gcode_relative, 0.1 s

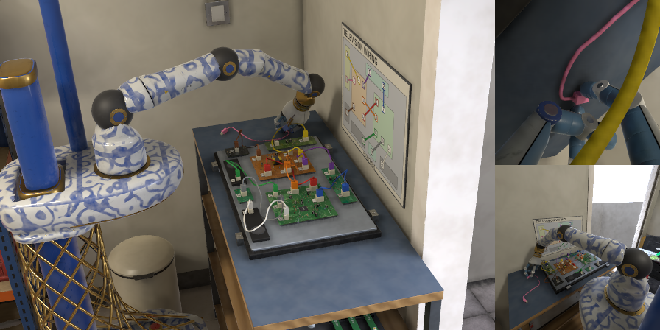R 608 288 12, -24 52 -82, -31 76 57, 28, tips 0 28 102, 10 6 147, -22 12 147. Base. Camera 107 -1742 1053, 15 86 -49, 98 -21 -6

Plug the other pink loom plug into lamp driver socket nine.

G91 G1 X1.3 Y0.4 Z0.4 A0.0 B0.0 C0.0 S27.8
